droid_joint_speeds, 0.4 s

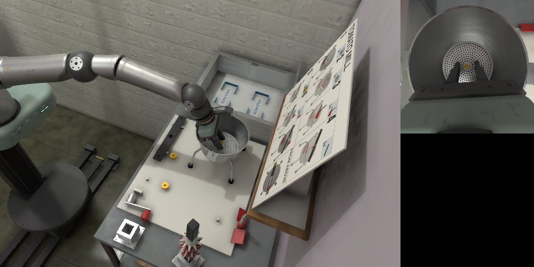R joints -27 75 -50 32 -127 -54 -10, 854 204 105, 49 9 -87, 18 -98 0, 34. Torso joints 528. Base. Camera 966 -423 918, -18 60 -78, 93 37 7

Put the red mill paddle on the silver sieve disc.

[-0.02, -0.24, -0.06, 0.05, -0.01, -0.16, -0.03, 0.69, 0.000, 0.000, 0.000, 0.000]
